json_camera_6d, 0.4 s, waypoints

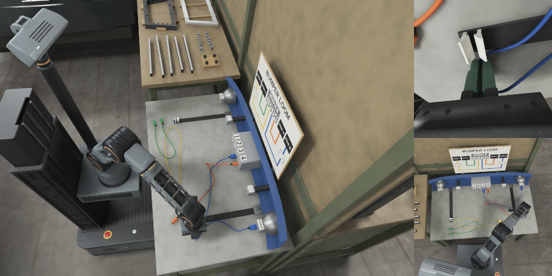R -54 382 1052, -2 63 78, 98 -13 13, 4. Base. Camera 1092, 3 -58 -81
{"arm": {"position": [-0.054, 0.382, 1.052], "rotation": [-0.186, -0.767, 0.615, 0.982, -0.131, 0.134], "gripper": 0.004}, "base": [0.000, 0.000, 0.000]}

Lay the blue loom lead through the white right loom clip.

{"arm": {"position": [-0.054, 0.386, 1.050], "rotation": [-0.186, -0.765, 0.617, 0.982, -0.131, 0.133], "gripper": 0.044}, "base": [0.000, 0.000, 0.000]}
